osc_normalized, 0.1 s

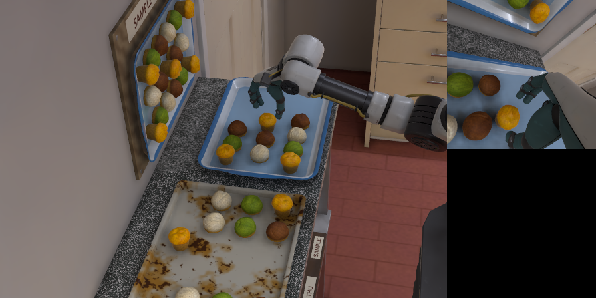R 525 -545 72, 1 0 -100, 82 -58 1, 54, tips 15 12 124, 24 81 125, 6 81 125, -10 40 62, -21 39 56. Base. Camera 237 817 1112, 22 -73 -64, -97 -24 -6

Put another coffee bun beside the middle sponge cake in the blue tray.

[-0.015, 0.065, 0.019, 0.007, -0.005, 0.101, -0.15, 0.000, 0.000, 0.000, 0.000, 0.000, 0.000, 0.000, 0.000, 0.000, 0.000, 0.000, 0.000, 0.000, 0.000, 0.000, 0.000, 0.000, 0.000]
